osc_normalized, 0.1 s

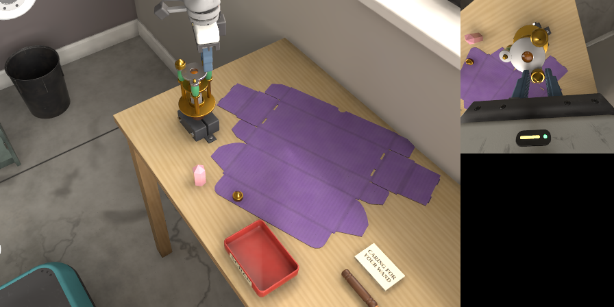R 734 -1 201, 1 1 -100, 41 91 1, 27. Camera 292 -730 926, 36 51 -78, 82 -58 -1

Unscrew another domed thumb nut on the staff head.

[0.000, 0.000, 0.000, 0.002, 0.000, -0.327, 0.30]
